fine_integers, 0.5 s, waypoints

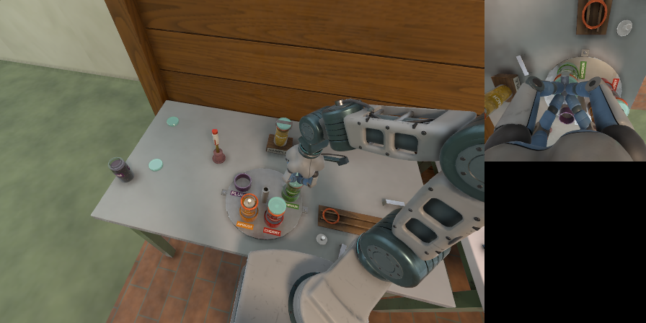R 411 88 141, 9 0 -100, -71 70 -7, 12, tips 0 -17 156, 14 0 155, 0 14 155, -17 0 156. Base. Camera 10 180 758, 56 13 -82, 23 -97 0
41141,8827,14116,-11862,28177,-555,1170,0,-1662,15572,1426,0,15476,0,1409,15478,-1668,0,15580,0,0,0

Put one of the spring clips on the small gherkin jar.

41168,8854,14455,-11863,28179,-553,3287,0,-2428,15777,2802,0,15834,0,2746,15835,-2421,0,15784,1,1,1
